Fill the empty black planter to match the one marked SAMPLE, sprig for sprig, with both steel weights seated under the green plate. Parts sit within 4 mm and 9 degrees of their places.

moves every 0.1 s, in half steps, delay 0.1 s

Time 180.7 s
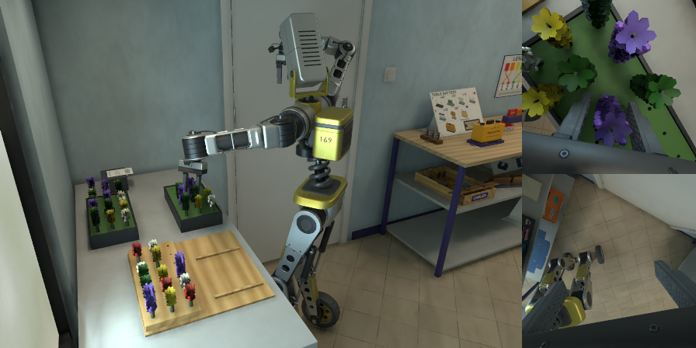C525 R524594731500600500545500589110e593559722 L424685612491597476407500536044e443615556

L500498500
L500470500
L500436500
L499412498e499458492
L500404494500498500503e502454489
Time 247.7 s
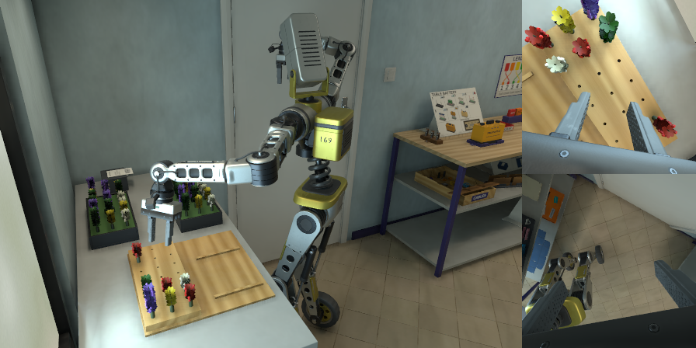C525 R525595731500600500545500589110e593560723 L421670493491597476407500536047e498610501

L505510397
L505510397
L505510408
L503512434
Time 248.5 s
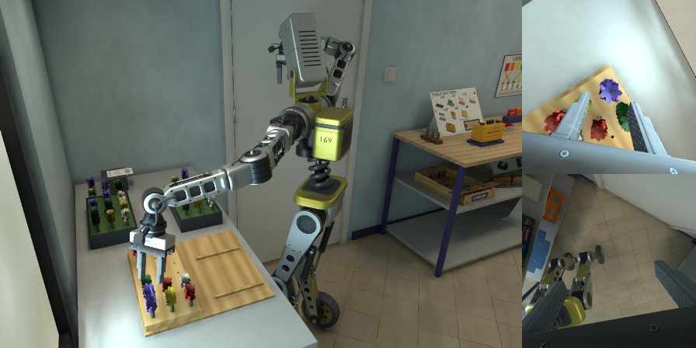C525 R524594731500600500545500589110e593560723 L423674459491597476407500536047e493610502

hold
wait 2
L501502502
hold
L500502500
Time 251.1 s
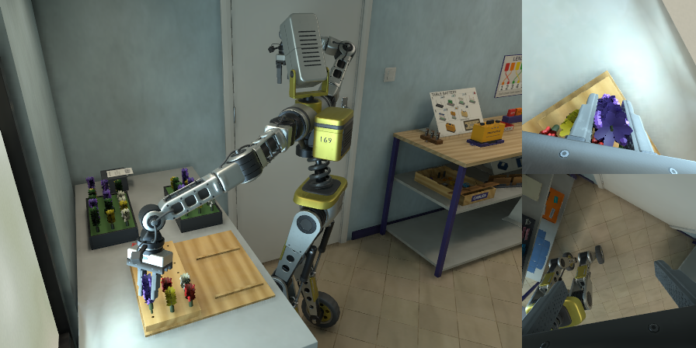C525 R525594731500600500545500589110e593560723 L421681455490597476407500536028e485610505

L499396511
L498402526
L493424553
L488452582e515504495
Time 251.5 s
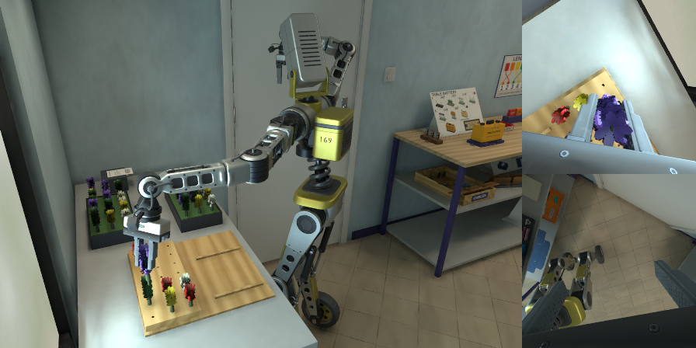C525 R525594731500600500545500589110e593560723 L421660460490597476407499536028e491609503

L484478598e514510497
L484494604
L486502608
L486504608
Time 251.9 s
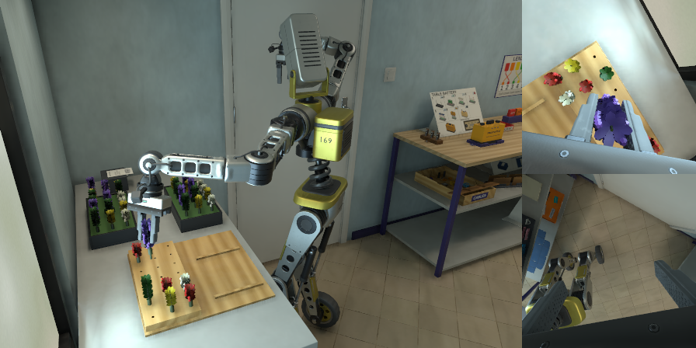C525 R525594731500600500545500589110e593560723 L418655481490596475407500536028e495610502

L484502609
L484502609
L485502606
L484502604
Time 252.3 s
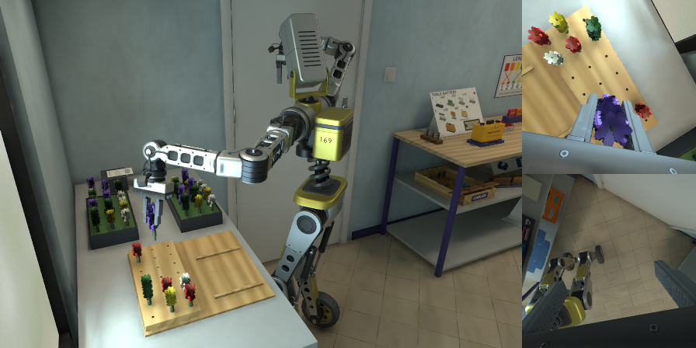C525 R524594731500600500545500589110e593560723 L415655505491596475407500536028e491609503

L484502604
L485502606
L485502606
L484502604
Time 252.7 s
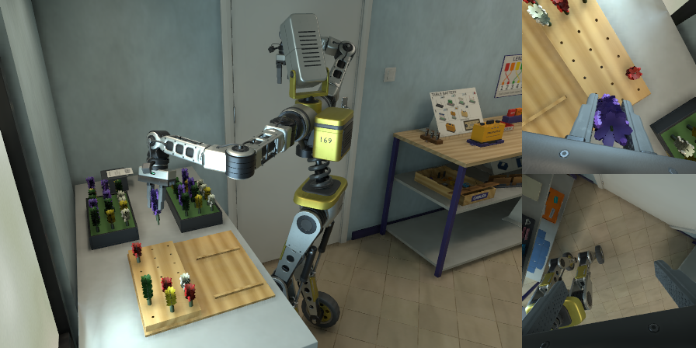C525 R525594731500600500545500589110e593560723 L412656528491596475407500536028e482608507

L484502604
L484502604
L484500604e441490549
L484500604e440490554
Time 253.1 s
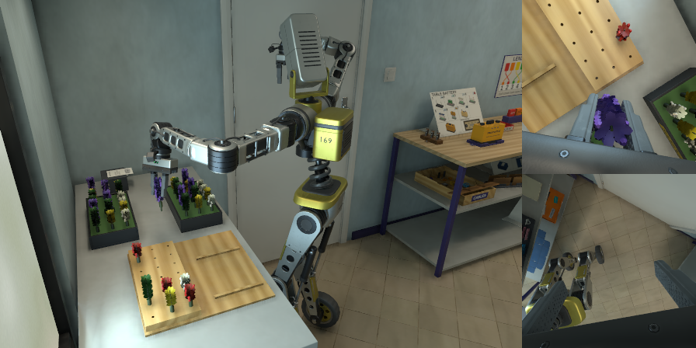C525 R524594731500600500545500589110e593560723 L408656551491597476407500536028e469607515

L484500604e442488560
L484502604
L484500604
L484502604
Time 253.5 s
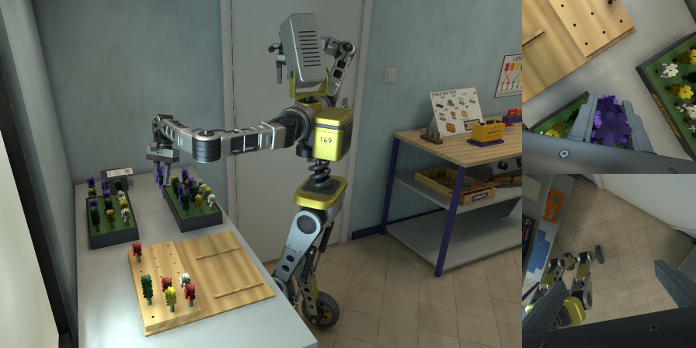C525 R524594731500600500545500589110e593560723 L405656575491597476407500536028e455604529

L484502604
L484502604
L484502604
L484502604e472494594
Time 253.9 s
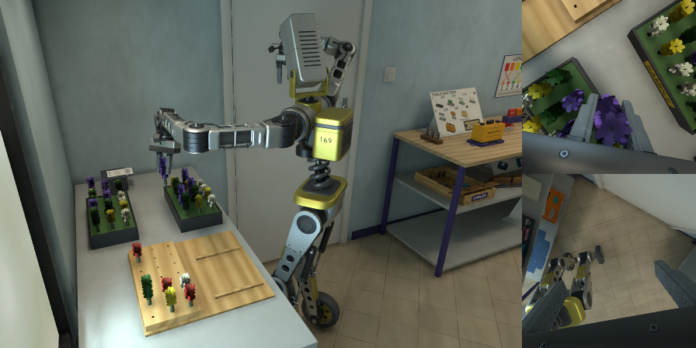C525 R524594731500600500545500589110e593560723 L402657598491597475407501536028e445604547

L486500604
L484498604
L484502604
L486508602
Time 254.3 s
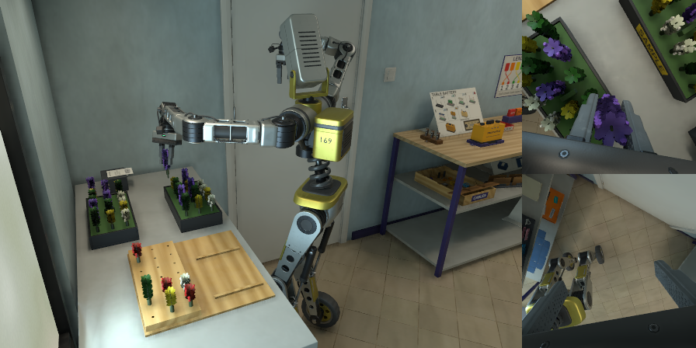C525 R525594731500600500545500589110e593560722 L399657621491597476407501536028e441604569

L487524593
L487544580
L492566551
L495578523
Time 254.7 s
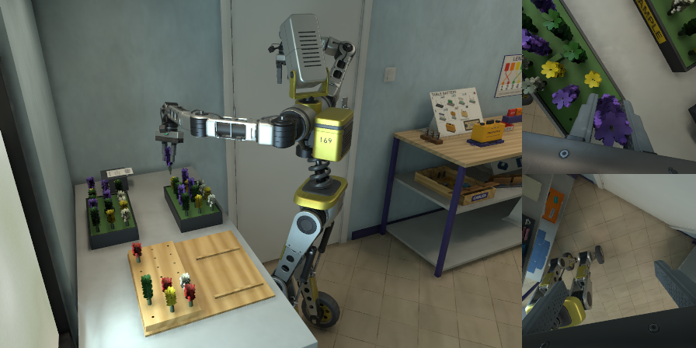C525 R525594731500600500545500589110e593560722 L397664640491597476407501536028e443607593

L496572506e507530515
L498556501
L500532500
hold
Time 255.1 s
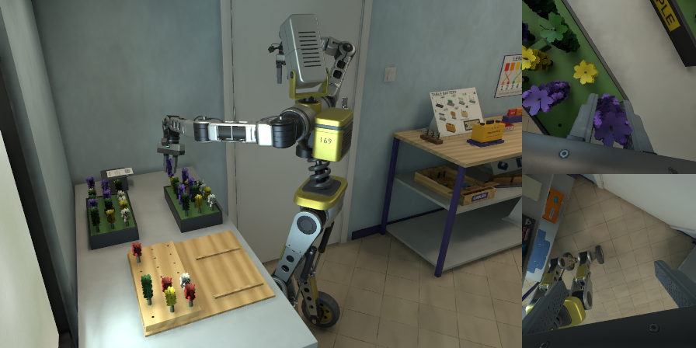C525 R524594731500600500545500589110e593560722 L396678642491597476407500536028e445614599

hold
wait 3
L500504500
L498508501
L500512500
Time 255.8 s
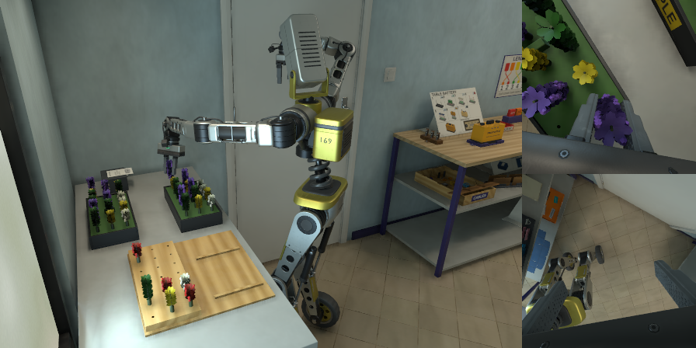C525 R525594731500600500545500589110e593560722 L396679642491597476407500536028e445615599

L500512500
L500512500
L500510500
L500510500
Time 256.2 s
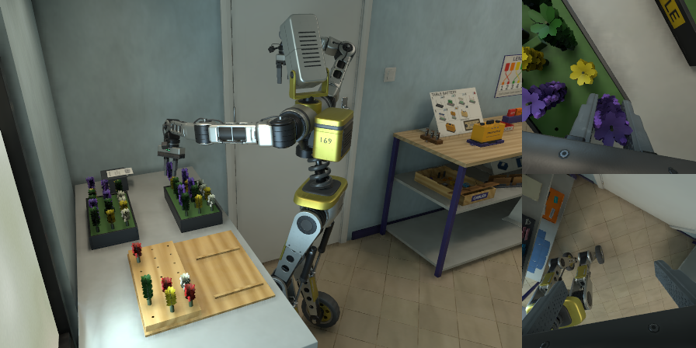C525 R524594731500600500545500589110e593560722 L396681642491597476407500536028e445617599

L500512500
L500512500
L500512500
L500512500
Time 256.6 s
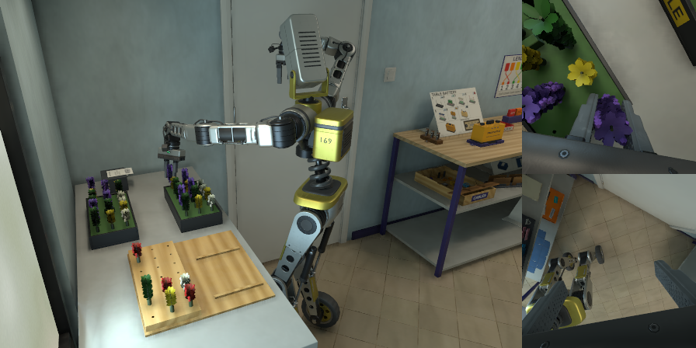C525 R524594731500600500545500589110e593560722 L396684642491597476407500536028e446618600

L500510500
hold
hold
L500502500500500500516
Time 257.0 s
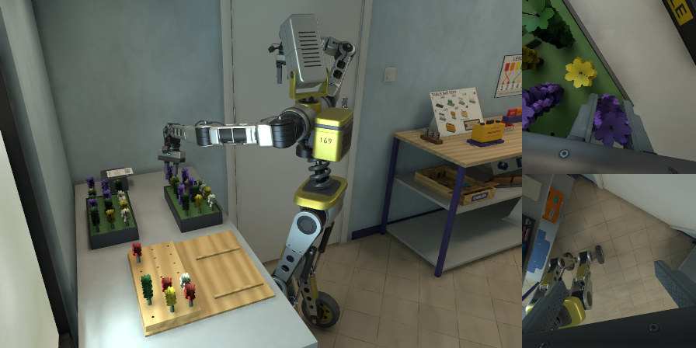C525 R525594731500600500545500589110e593560722 L396685642491597476407500536028e446619600

hold
hold
hold
L500492500
L500460500
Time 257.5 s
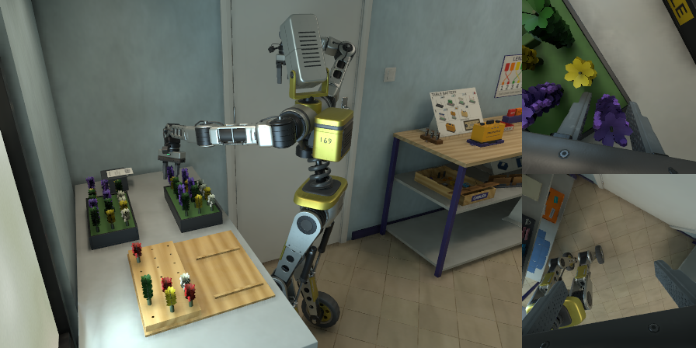C525 R524594731500600500545500589110e593560722 L396686642491597476407500536044e446619600

L500426500
L499404496
L502400487500500500503e487444473
L505412458
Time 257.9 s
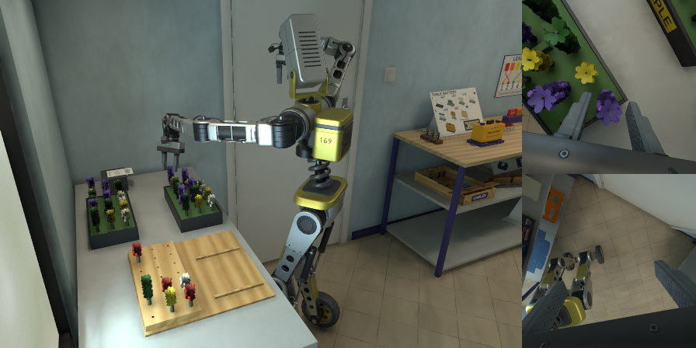C525 R525594731500600500545500589110e593560722 L396672642491597476407500536044e444612597

L510434429
L513468407
L514498396
L514510392
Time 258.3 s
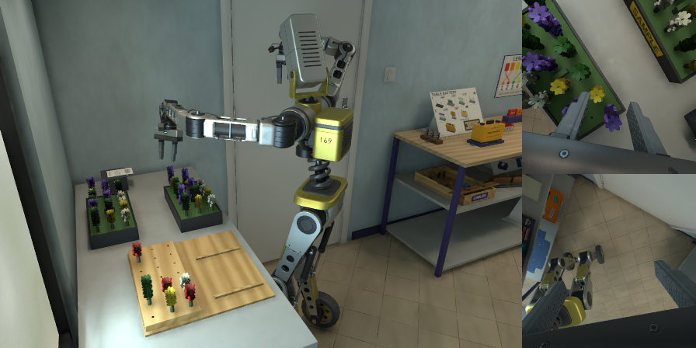C525 R525594731500600500545500589110e593560722 L398657628490597476407499536047e441604579

L516512391e512498392
L516512391
L514512392
L514512392
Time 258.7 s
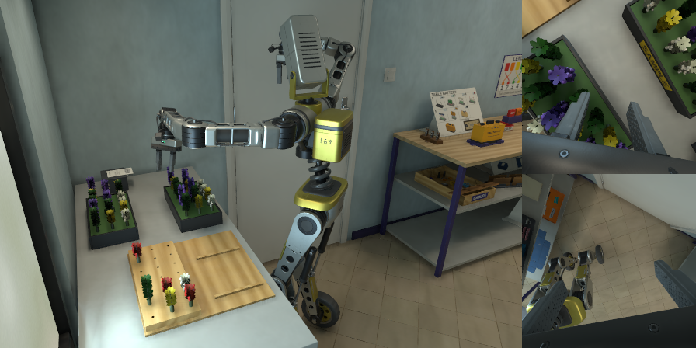C525 R525595731500600500545500589110e593561722 L401659604490597476407499536047e443605555

L514512392
L514512392
L514512392e551500420
L515510394
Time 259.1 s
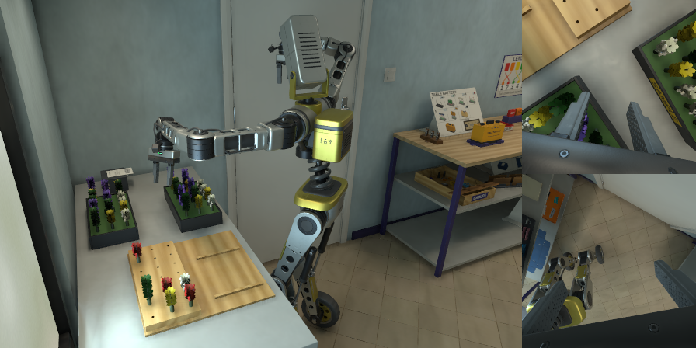C525 R524594731500600500545500589110e593561722 L404662580490597476407499536047e451607534

L515510394
L514512392
L514510392
L514510392
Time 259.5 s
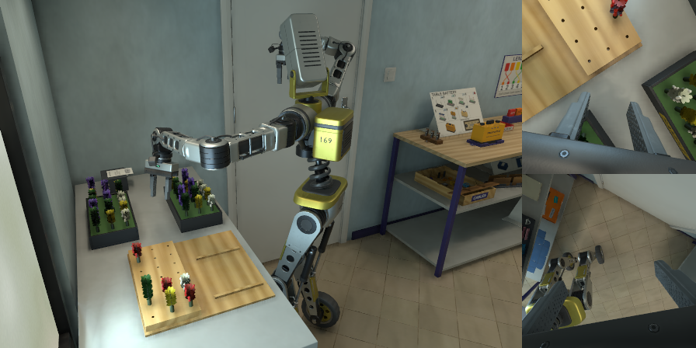C525 R525595731500600500545500589110e593560723 L407664556490597476407500536047e464607519

L515510394
L515512394
L514512392
L514510392
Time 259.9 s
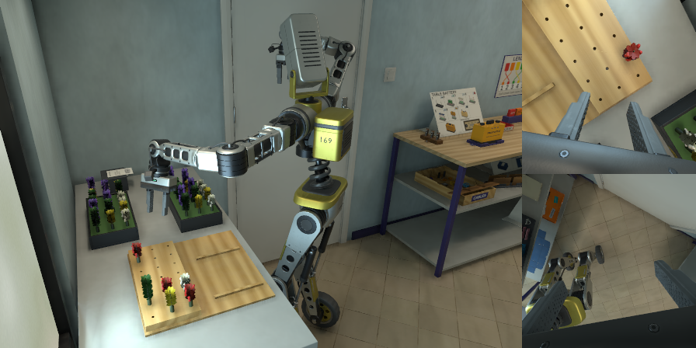C525 R525594731500600500545500589110e593560723 L410667532491597476407500536047e477608509

L515510394
L515510394
Re502500499 L515510394e533506487
L515512394
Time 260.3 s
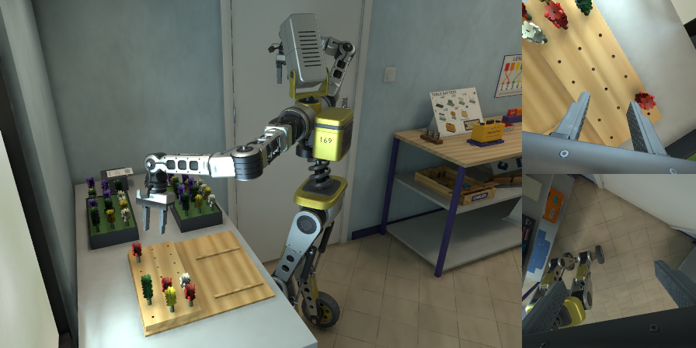C525 R525594731500600500545500589110e593560723 L413669508491597476407500536047e488608504

L514512392
L514510392
L514510398
L510512423
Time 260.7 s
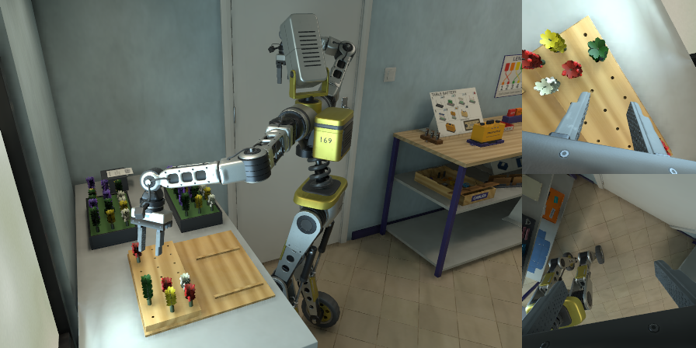C525 R525594731500600500545500589110e593560722 L416672484491597476407500536047e492608502

L506512449
L502508476
hold
hold
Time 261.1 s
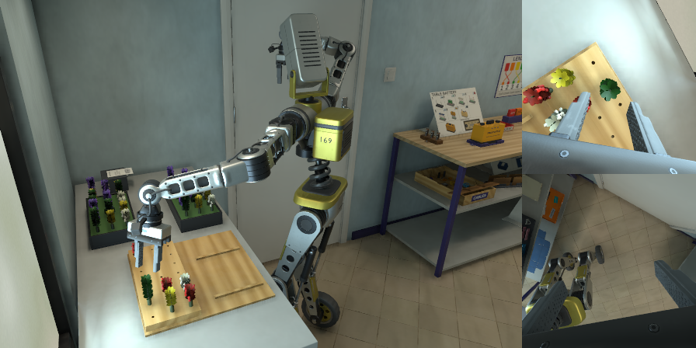C525 R524594731500600500545500589110e593560722 L418674472491597476407500536047e492608503

L500504500
L498524494
L494548489
L493558485
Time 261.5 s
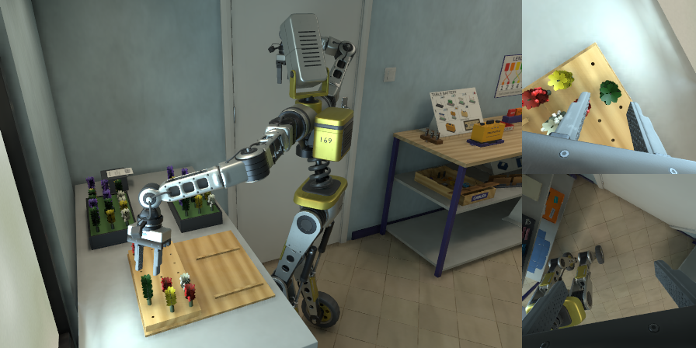C525 R525594731500600500545500589110e593560722 L417678471491597476407500536047e491608503

L493556485
L496550489
L497540491
L498522494
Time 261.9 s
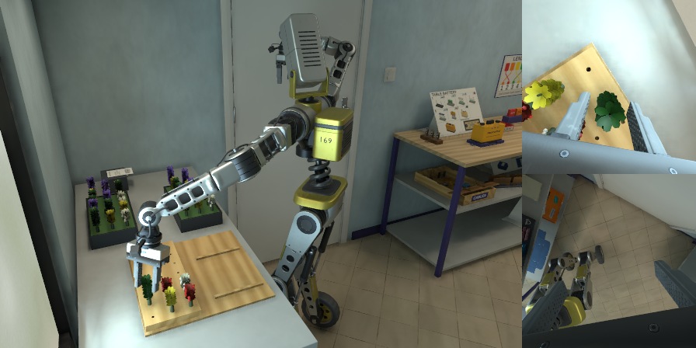C525 R524594731500600500545500589110e593560722 L416690468491597476407500536047e484609506

L499506498
hold
L500500500500500500460
L500500500500500500460
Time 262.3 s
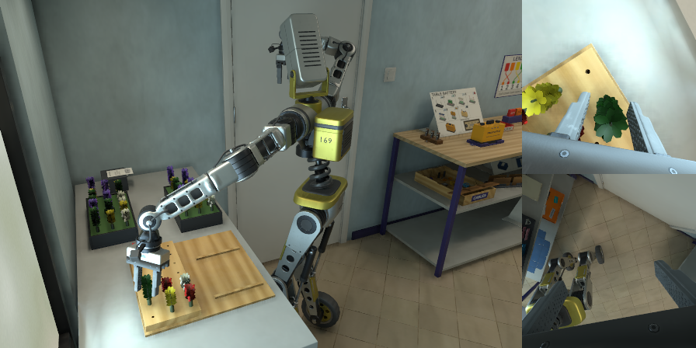C525 R525594731500600500545500589110e593560722 L416691468491597476407500536047e482610507

L500500500500500500460
L500500500500500500490
L500494500500500500490
L499464503500500500490
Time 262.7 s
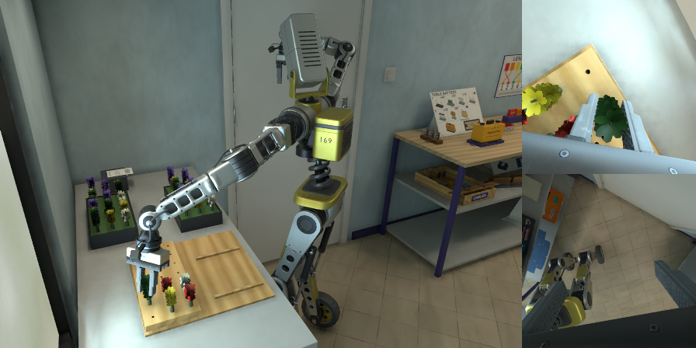C525 R525594731500600500545500589110e593560722 L416691467491597476407500536028e482610507

L500432506
L501414521
L503412541e536502488
L504428568e532506487
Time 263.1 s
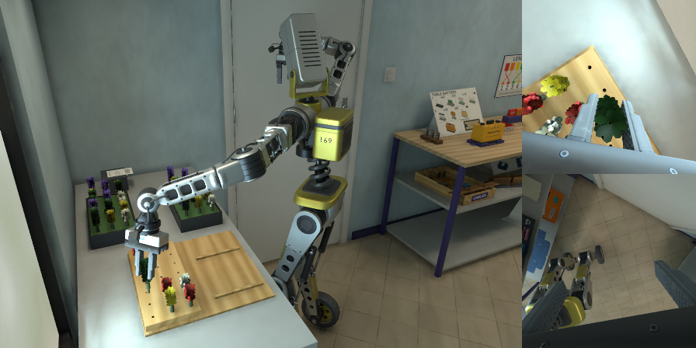C525 R525594731500600500545500589110e593560722 L416676471490597476407500536028e488608504

L503452592
L505472604
L505482608
L505486610
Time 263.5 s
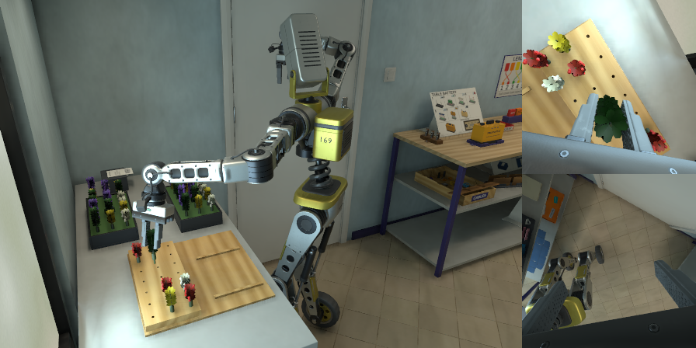C525 R525594731500600500545500589110e593560722 L417666491490596475407500536028e494609502

L506486612
L504486613
L504488613
L506488612
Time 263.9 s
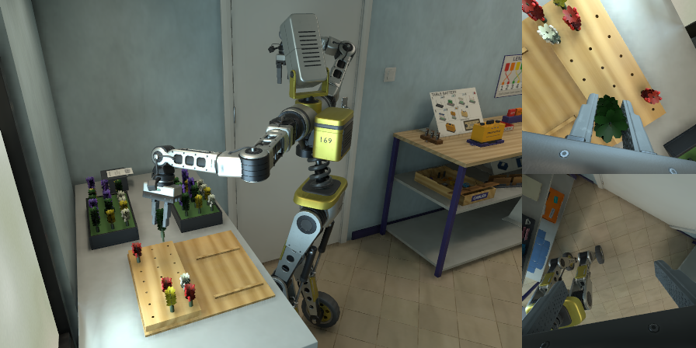C525 R525594731500600500545500589110e593560722 L418663515490596475407500536028e492608503

L505486610
L505486610
L505486610
L505486608
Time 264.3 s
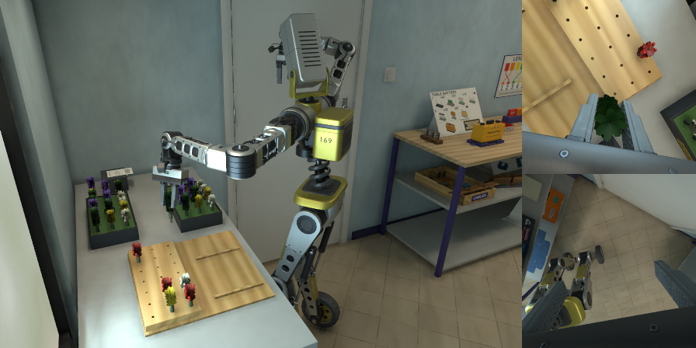C525 R525594731500600500545500589110e593560722 L420660539490596475407500536028e482607506

L505484608
Re498500501 L505484608e432490548
L505486610
L503484609
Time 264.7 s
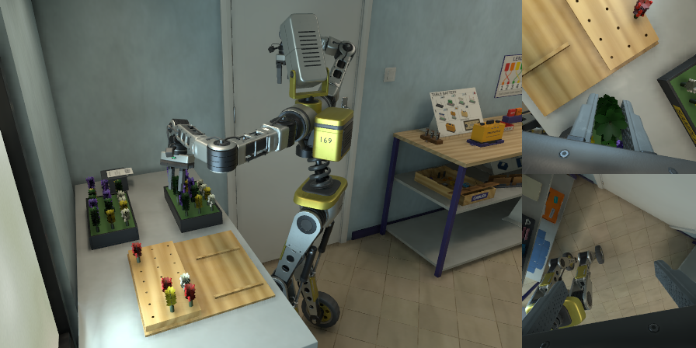C525 R524594731500600500545500589110e593560722 L421656564490596476407500536028e468607515

L505486608
L505486608
L505484608e445486580
L505484608e448484591
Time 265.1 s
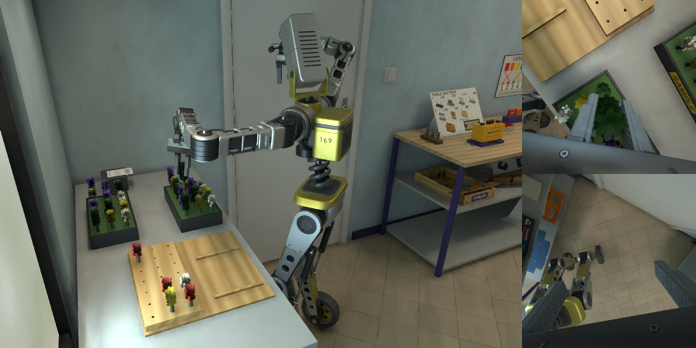C525 R524594731500600500545500589110e593560723 L422653588491597476407500536028e454605531

L505486608e457484591
L505486608e465472596
L505484610e474466597
L505484610e482464603
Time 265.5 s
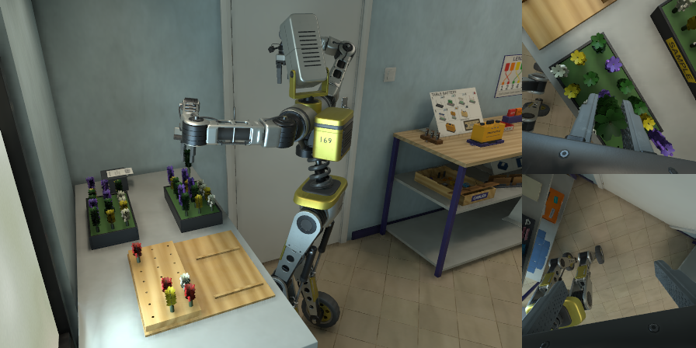C525 R524594731500600500545500589110e593560723 L424650612491596475407500536028e444600552

L505490608e490472602
L504508600
L504532587
L503560558
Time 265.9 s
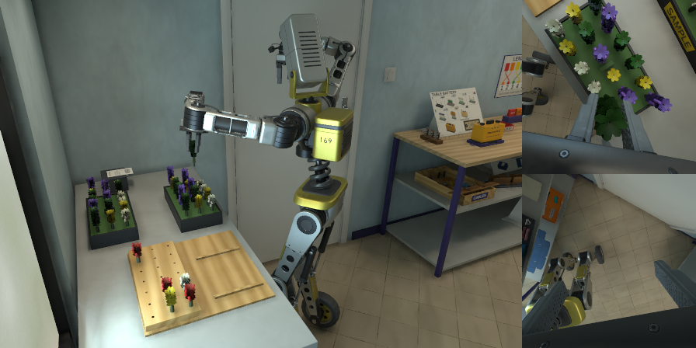C525 R525594731500600500545500589110e593560722 L425650635491596475407500536028e441595575

L499580530
L499590509
L501588502e498538507
L500578500e499536503
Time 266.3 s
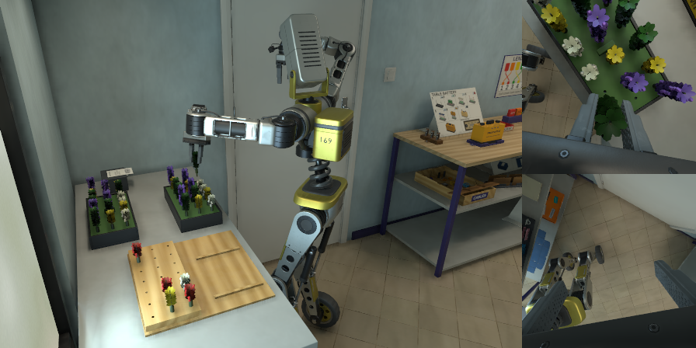C525 R524594731500600500545500589110e593560722 L425667641491597475407500536028e441603584

L500562500e501538502
L501536497
hold
L500500500
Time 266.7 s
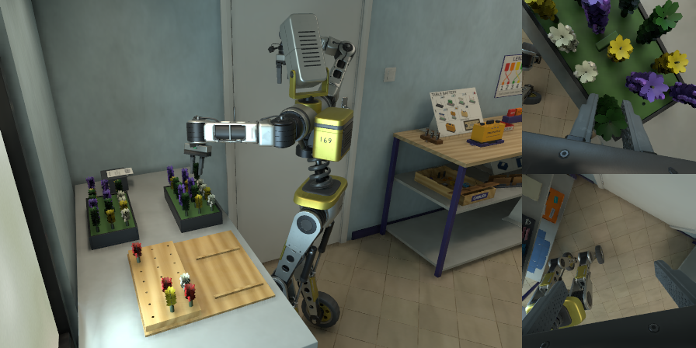C525 R524594731500600500545500589110e593560723 L425678641491597476407500536028e441610584

hold
hold
L499504498
L499508496
L499512496
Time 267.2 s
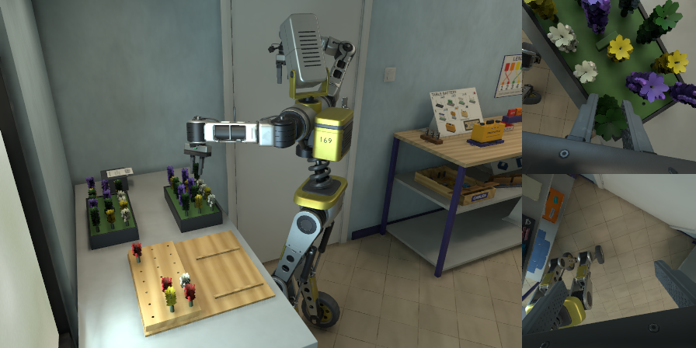C525 R525594731500600500545500589110e593560723 L425678641491597476407500536028e441610584

L500512500
L500510500
L500510500
L500512500
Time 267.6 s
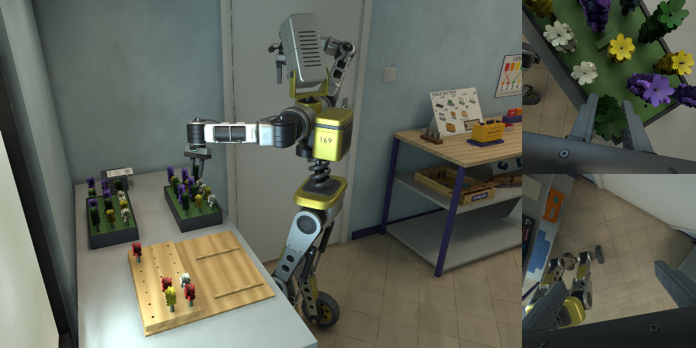C525 R524594731500600500545500589110e593560723 L425681641491597476407500536028e441612584

L500512500
L500512500
L500512500
L500510500
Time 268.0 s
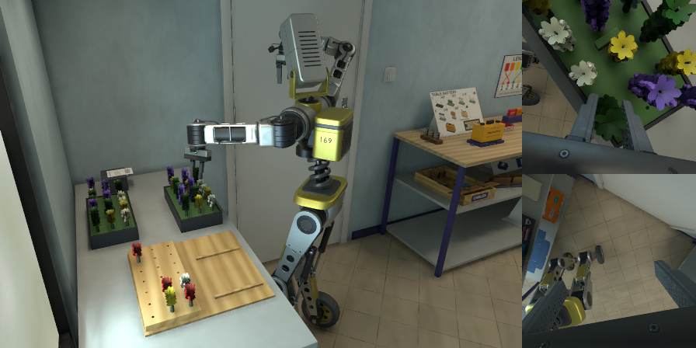C525 R525594731500600500545500589110e593560723 L425684640491597476407500536028e441613584

L500510500
hold
hold
hold
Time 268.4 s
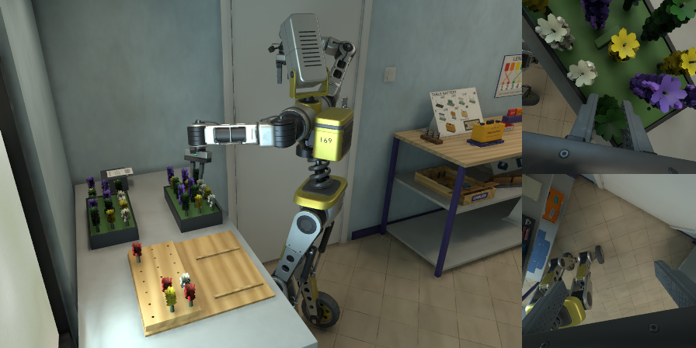C525 R525594731500600500545500589110e593560723 L425685640491597476407500536028e441614585

L500500500
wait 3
L500500500500500500516
hold
hold
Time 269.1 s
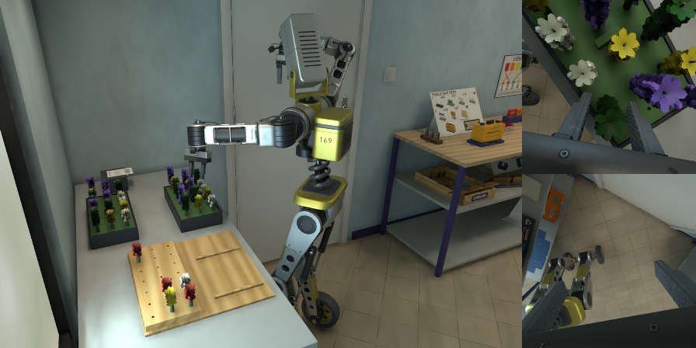C525 R525594731500600500545500589110e593560723 L425685640491597476407500536044e441614585

hold
L500488500
L500460500
L500430500
L501410497
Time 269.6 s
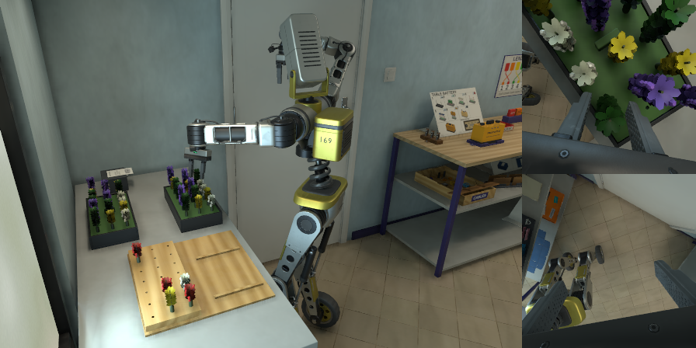C525 R524594731500600500545500589110e593560723 L425681640491597476407500536044e441612584

L501404485500500500504
L504414461e499450458
L507434434
L510466410
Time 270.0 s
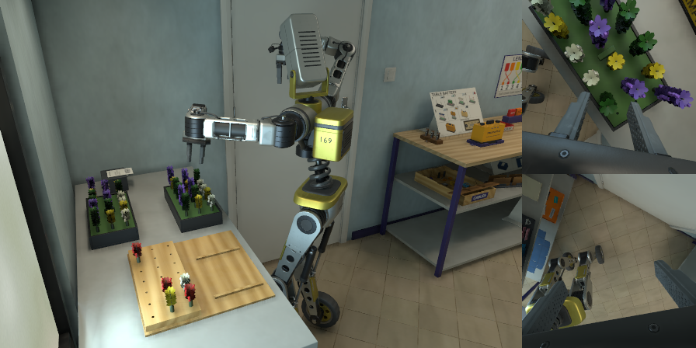C525 R525595731500600500545500589110e593560723 L426661637490597476407499536048e441602578

L510492399
L512504397
L512506397
L513506394
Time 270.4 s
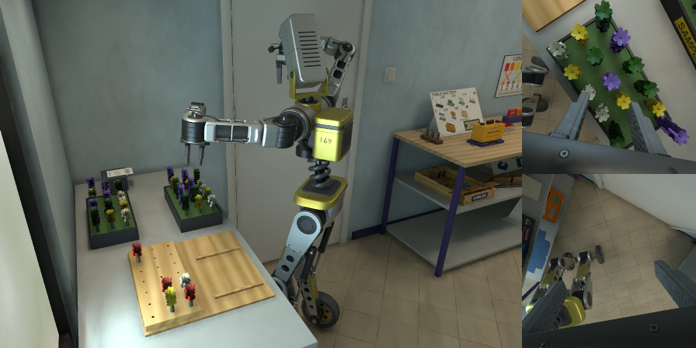C525 R524594731500600500545500589110e593560722 L428657615490597476407499536048e443601557

L513508394
L512508397e548502410
L512506397
L512504397
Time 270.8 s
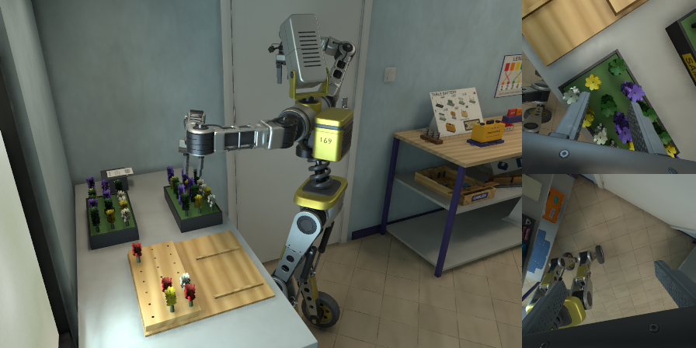C525 R524594731500600500545500589110e593560722 L430659592490597476407499536048e451602535

L514506396
L514506396
L512506397
L512506397
